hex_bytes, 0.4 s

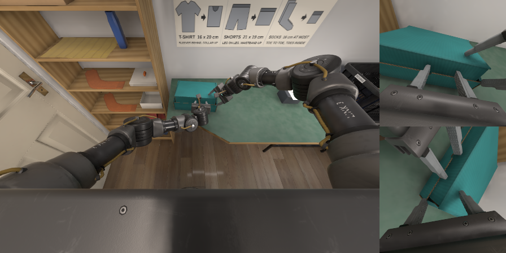R 159 600 597, -38 86 35, -62 -52 59, 78. L 72 615 576, 7 46 89, 100 1 -9, 59. Base. Head 0 57. Camera 710, 0 84 54, 100 0 0

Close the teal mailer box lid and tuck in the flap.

8028047FB80F8037FF4B68197DC7C17FD7E37FF758800800800800800
